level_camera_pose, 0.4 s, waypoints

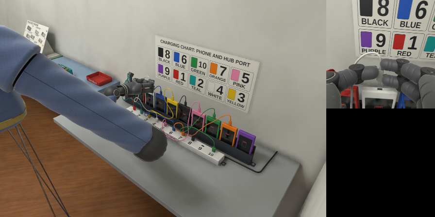R -72 606 1206, 65 15 75, 76 -1 -65, 3, tips 0 -15 158, 15 8 161, -15 13 160. Base. Camera 1661, 0 54 84, 100 -1 0
R482651551565515575576499435003t500500500i500500500m500500500 B500500500

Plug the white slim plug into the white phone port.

R482655551563513577578498437000t500511494i500490494m500491495
